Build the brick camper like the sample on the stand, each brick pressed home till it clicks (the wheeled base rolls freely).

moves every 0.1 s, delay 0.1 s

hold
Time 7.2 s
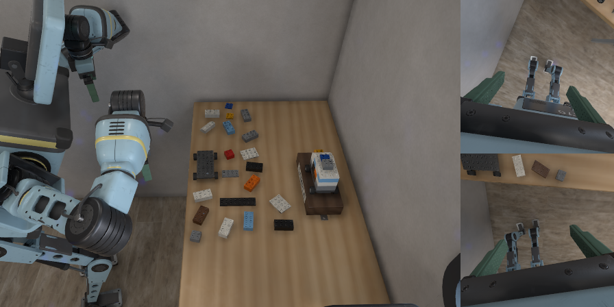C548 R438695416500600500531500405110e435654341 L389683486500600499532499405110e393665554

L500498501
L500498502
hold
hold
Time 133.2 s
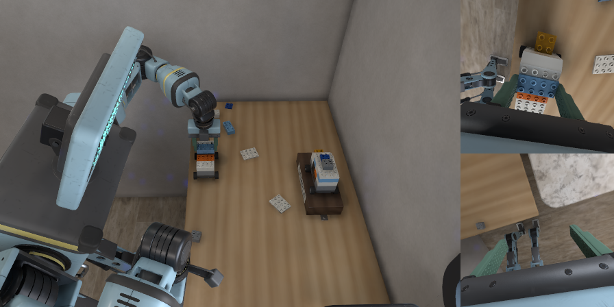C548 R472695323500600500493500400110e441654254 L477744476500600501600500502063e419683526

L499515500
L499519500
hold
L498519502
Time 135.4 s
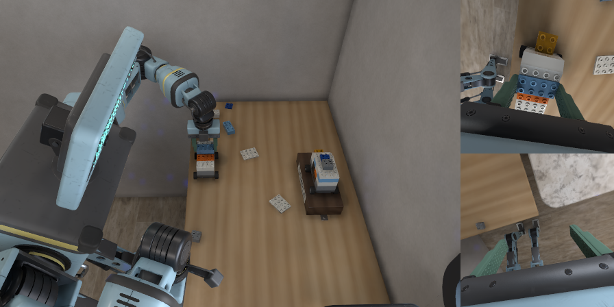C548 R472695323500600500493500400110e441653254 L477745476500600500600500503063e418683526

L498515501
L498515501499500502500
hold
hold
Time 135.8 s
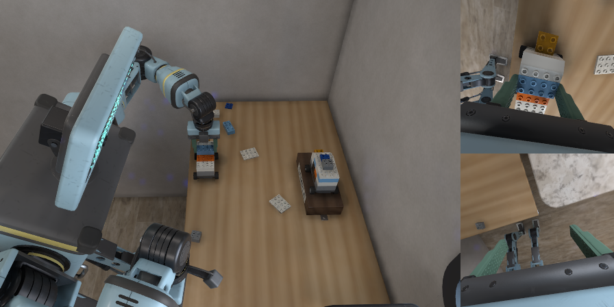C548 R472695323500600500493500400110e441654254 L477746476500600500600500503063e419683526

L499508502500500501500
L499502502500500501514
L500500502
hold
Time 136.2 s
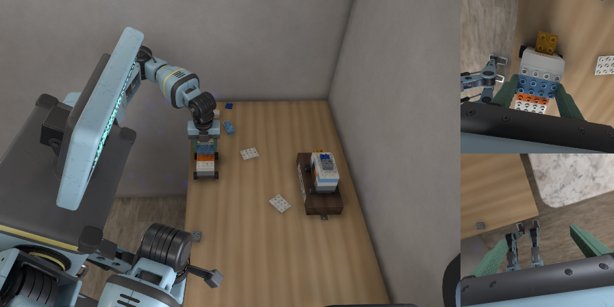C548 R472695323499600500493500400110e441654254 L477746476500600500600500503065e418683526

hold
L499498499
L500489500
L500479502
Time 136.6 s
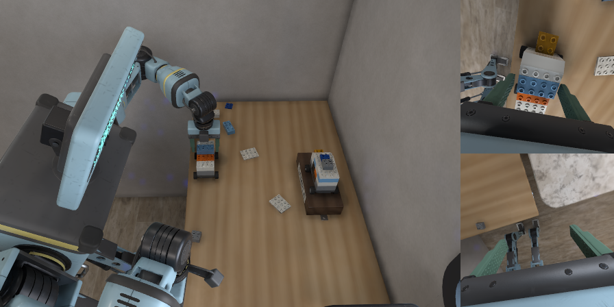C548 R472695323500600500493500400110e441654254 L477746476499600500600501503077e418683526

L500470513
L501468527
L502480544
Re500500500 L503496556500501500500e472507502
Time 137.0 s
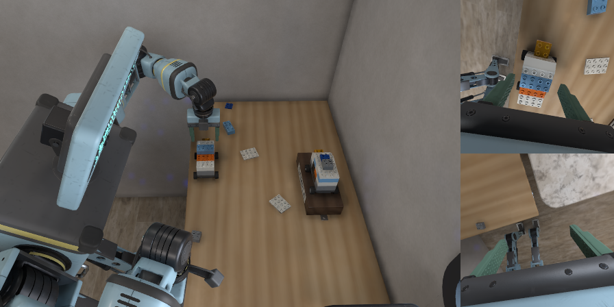C548 R472695323499600500493500400110e441654254 L477734482500600500600500503077e414682527

L503507561e474509501
L503513560500500499500e480507500
L503518560e486504500
L503520559500500500503
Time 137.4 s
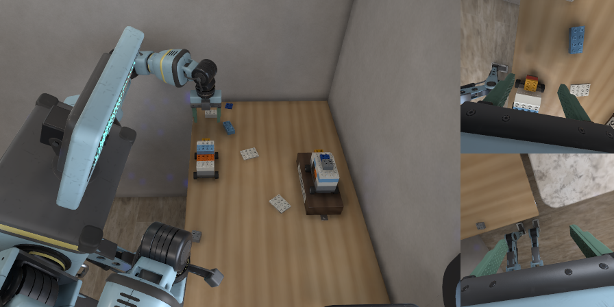C548 R472695323500600500493500400110e441653254 L478735508500600500600500502077e404685527

L503524558
L504526556
L504527551501500499500
L503528545
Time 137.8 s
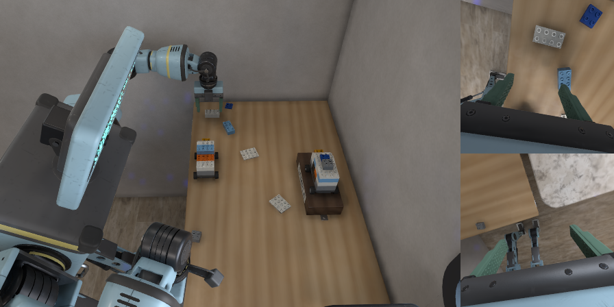C548 R472695323500600500493500400110e441653254 L479745533499600499600501502080e403685527

L502525532
L502520520
L502512509
hold
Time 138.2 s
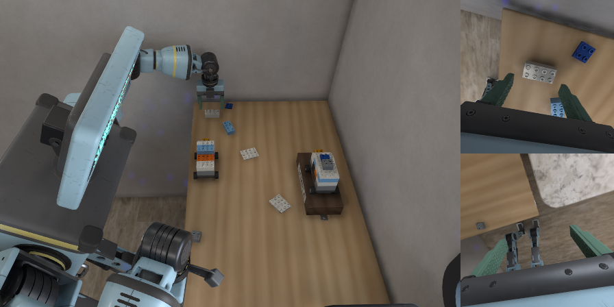C548 R472695323500600500493500400110e441653254 L480755548500600500600500502080e407684527

hold
hold
L500507500500501500500
L501514500
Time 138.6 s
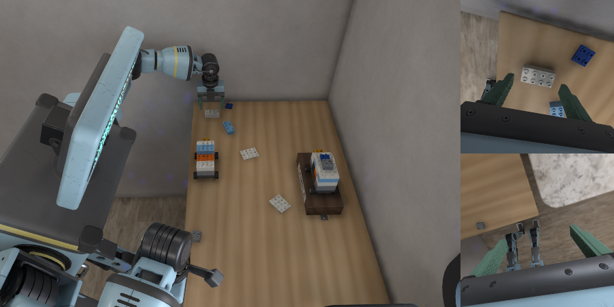C548 R472695323499600500493500400110e441653254 L480756548500600500600500502080e408684527

L501518500
L501517500
L500512501
L500505500500500500460
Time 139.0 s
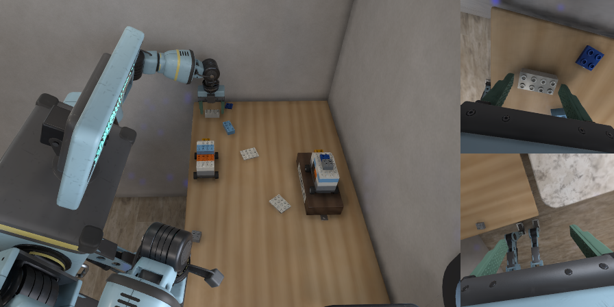C548 R472695323499600500493500400110e441653254 L480763548500600500600500501080e410685527

L500502500500500500460
L500501500500500500460
L500500500500500500460
L500499500500500500490
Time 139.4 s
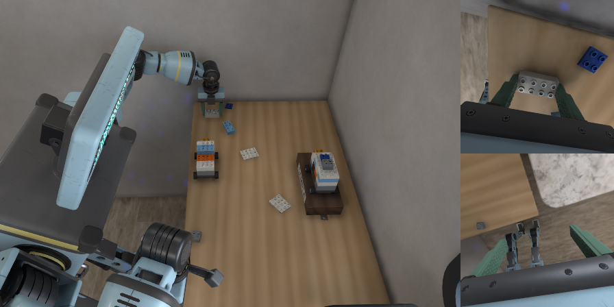C548 R472695323499600500493500400110e441653254 L480765549500600500600500501063e410685527

L500492500500500500490
L500483498500500500490
L499471491
L498463481e485502500
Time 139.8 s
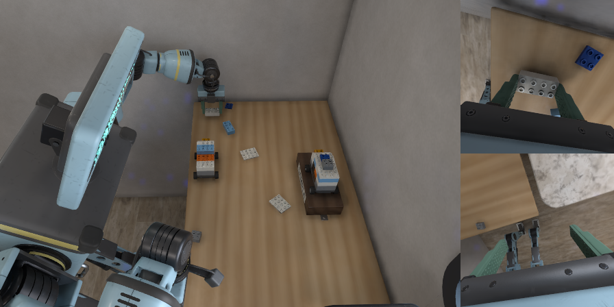C548 R472695323499600500493500400110e441653254 L480761548500600500600500501063e409684527

L498462467e485503499
L498467456e488503500
L498474449
L497480446
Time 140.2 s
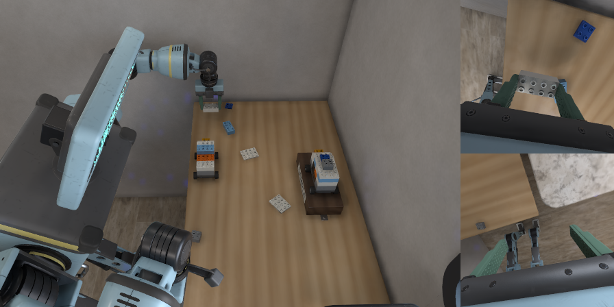C548 R472695323500600500493500400110e441653254 L480745535501600500600499501063e403685527

L497483444500500501500
L497487443
L497490442
L498492441
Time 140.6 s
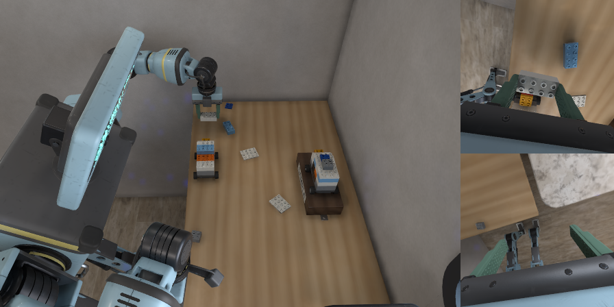C548 R472695323499600500493500400110e441654254 L479738511500600501600500501063e403684527

L498494441499499500500
L498496442
L497500446
L498503451500500501500
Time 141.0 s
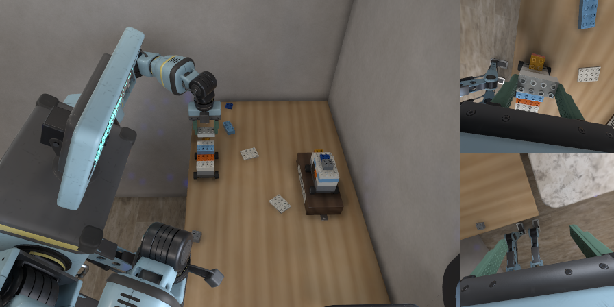C548 R472695323499600500493500400110e441654254 L478735485501600500600499502063e413682527

L498507463e527496495
Re499498500 L499509476e518495496
L500507489
hold
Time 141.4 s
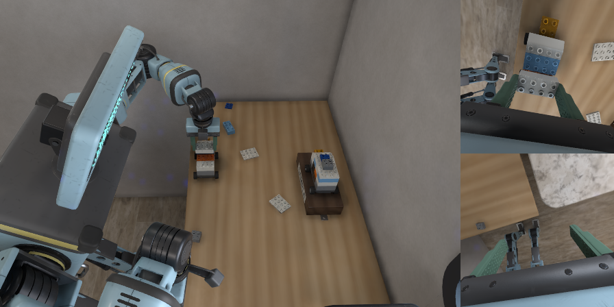C548 R472695323500600500493500400110e441653254 L477737469500600500600500502063e424681525

hold
hold
L500508500500499500500
L501515500
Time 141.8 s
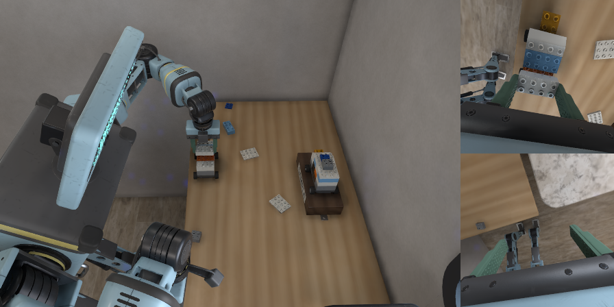C548 R472695323500600500493500400110e441653254 L477738468500600500600500502063e425680525

L501515501
L500511502
L499507502
L500505501
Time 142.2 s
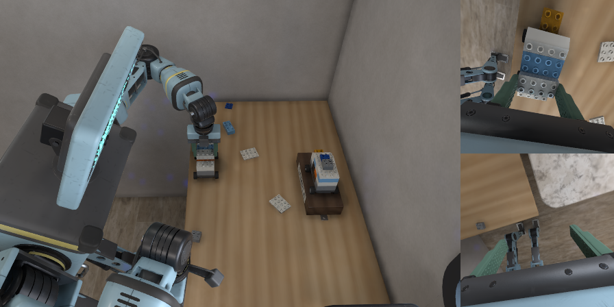C548 R472695323499600500493500400110e441653254 L477744468500600500600500503063e425682525

L500507500
L500509500
L499513500
L499516501500499502500
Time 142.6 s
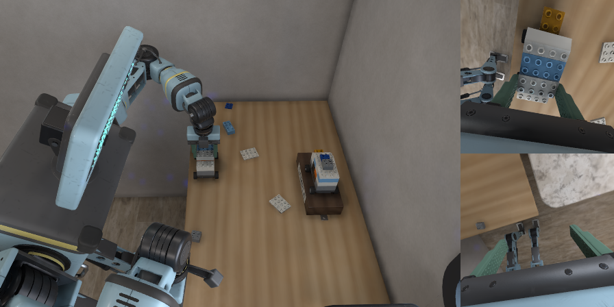C548 R472695323500600500493500400110e441653254 L477745468500600500600500503063e425682525

L499515502
L499515502
hold
hold
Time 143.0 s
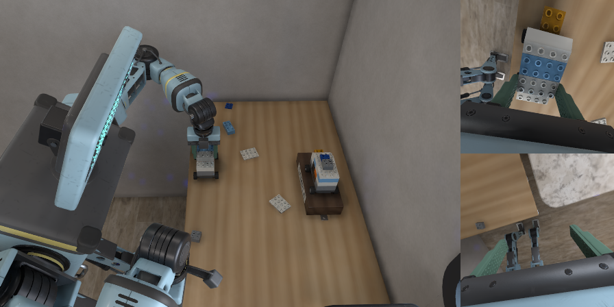C548 R472695323500600500493500400110e441653254 L477746468500600500600500503063e425682525

L500508502500500501500
L500502502500500500514
L500500502
hold
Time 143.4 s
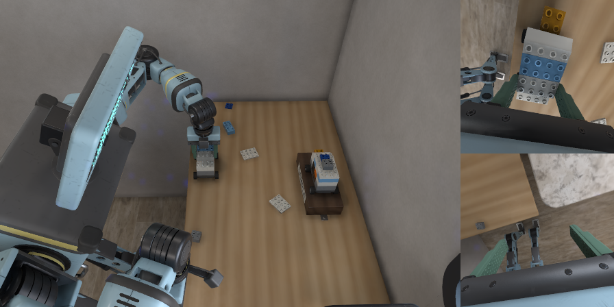C548 R472695323499600500493500400110e441653254 L477746468500600500600500503069e425682525

hold
L500498500
L500490500
L501481501501498500500
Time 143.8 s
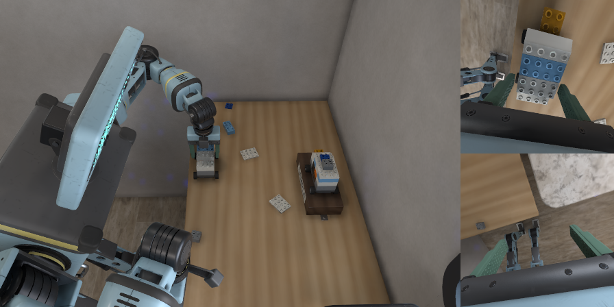C548 R472695323500600500493500400110e441653254 L477745469500600500600500503077e425682525

L503480509500489500500
L507485518500480500500
L510491527500475500500
L512495531500474500500
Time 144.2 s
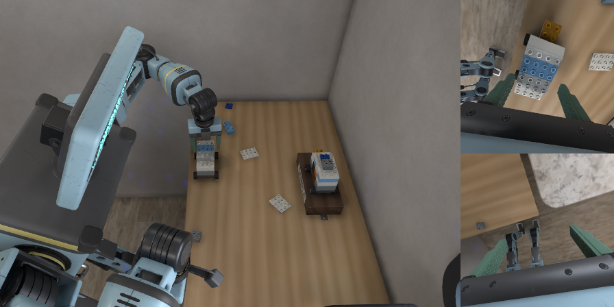C548 R472695323499600500493500400110e441653254 L479738473500600500598500519077e422681525

L512498533500474500500
L512501533500474500500
L512503532500474500500
L512503532500474500500
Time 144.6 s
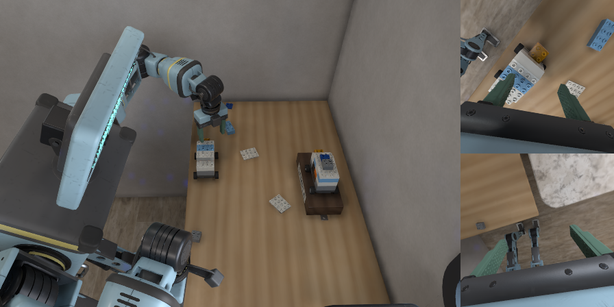C548 R472695323499600500493500400110e441653254 L484737487500600500583500555077e417682526

L512504532501474500500
L512506532501474500500
L513508532500474500500
L513509531500474500500
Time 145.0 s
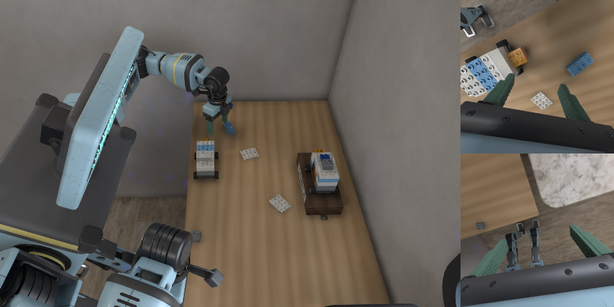C548 R472695323499600500493500400110e441653254 L489739501500600500555500584077e416682526

L512511530500474500500
L511513530500474500503
L511516529500474500500
L510518527501474500500
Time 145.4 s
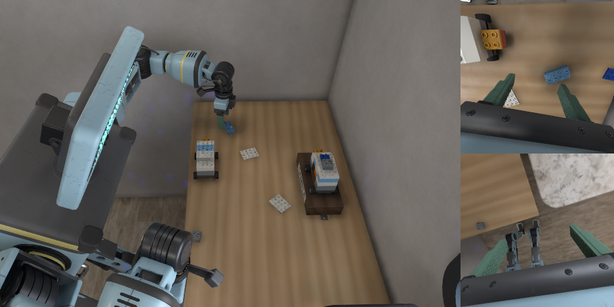C548 R472695323499600500493500400110e441653254 L494743515500600499518501598077e418683526

L509521522501474500500
L507522517500474500500
L504519510500478500500
L501515504501484500500
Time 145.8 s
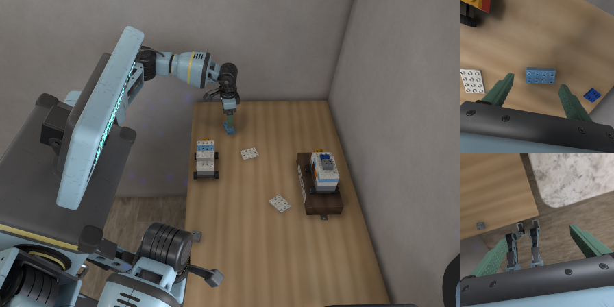C548 R472695323499600500493500400110e441653254 L498752525500600499478500598080e422684525

L500508501501491500500
hold
hold
L501507500
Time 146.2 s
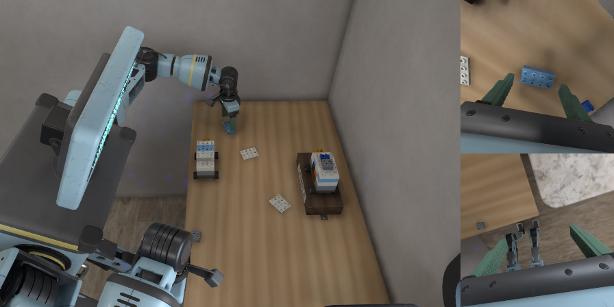C548 R472695323499600500493500400110e441653254 L498756526500600500463500593080e423684525

L501514501
L500518501
L500517500
L500512500500500499500
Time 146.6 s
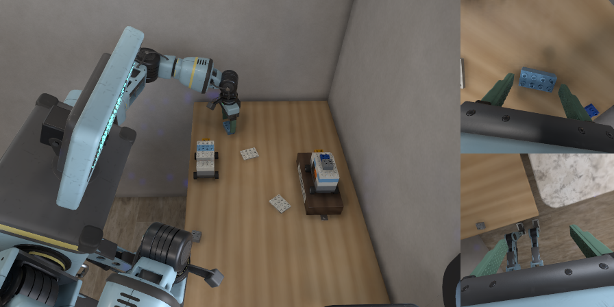C548 R472695323499600500493500400110e441653254 L498761526499600500463500593080e424685525

L500506500500500499460
L500502500500500500460
L500500500500500500460
L500500500500500500490
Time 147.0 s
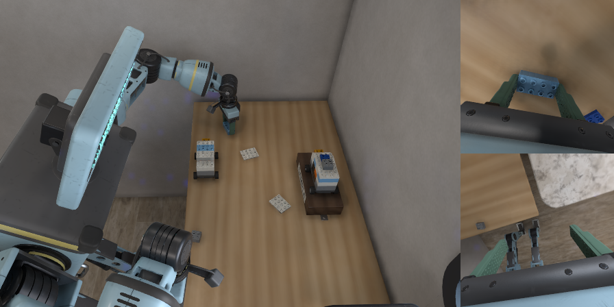C548 R472695323499600500493500400110e441653254 L498765526500600500463500593063e425686525

L500499500500500500490
L500492500500500500490
L500484500500502500500
L499476496500510500500
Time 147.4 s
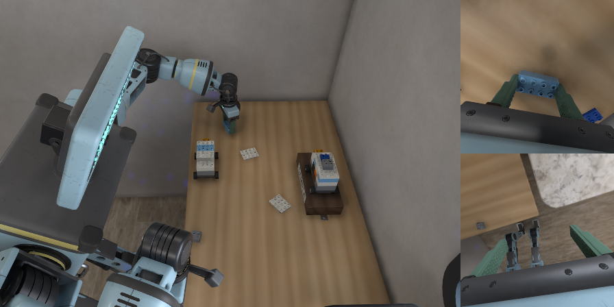C548 R472695323499600500493500400110e441653254 L498762526500600500464500593063e424686525

L497470492500520500500
L494468485500525500500
L491470478500526500500
L490473472500527500500
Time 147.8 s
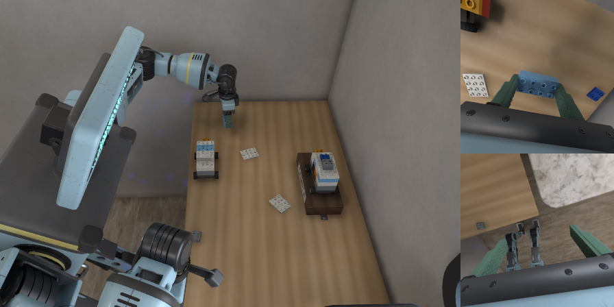C548 R472695323499600500493500400110e441653254 L497750521501600500493500600063e421684526

L489477469500527501500
L489480467500526501500
L489482466499526500500
L488485465499526500500
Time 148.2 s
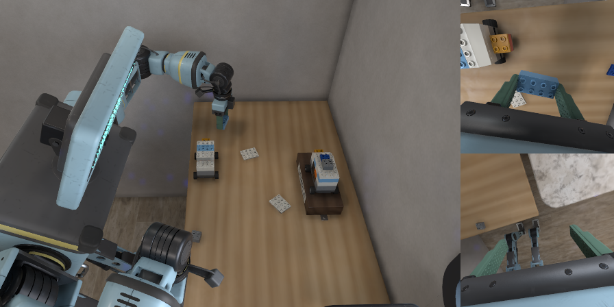C548 R472695323499600500493500400110e441653254 L492740507500600501533499594063e418682526

L487487465500526500500
L487489464500526500500
L488491463500526501500
L488493463500526501500
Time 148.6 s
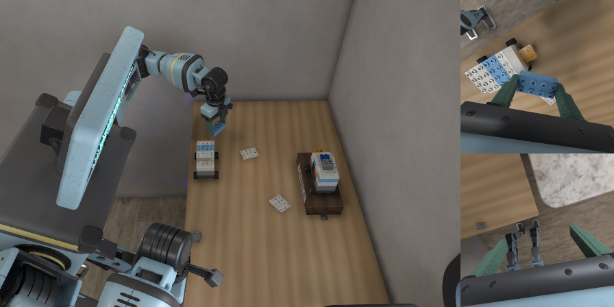C548 R472695323499600500493500400110e441653254 L487734491501600500567499574063e417682526

L487495462499526500500
L487497462499526500500
L487500463500526500500
L488505466500527501500e518498496
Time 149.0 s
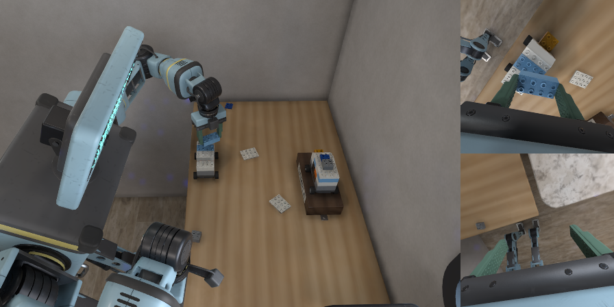C548 R472695323499600500493500400110e441653254 L481732475500600500591500542063e422682525

L490510470500526501500e517497496
L494512480500521500500
L497513490499516500500
L499508496499509500500
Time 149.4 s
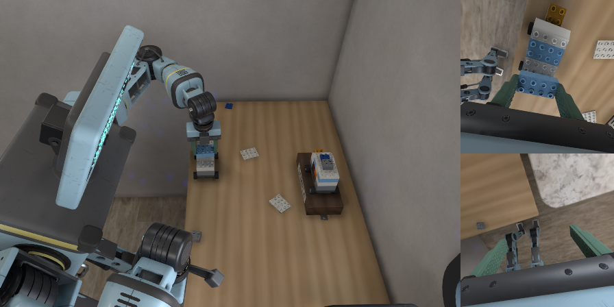C548 R472695323499600500493500400110e441653254 L478736464500600500600500508063e429681524

L500503499
hold
L500500500500500500500
L500500499
L500502494
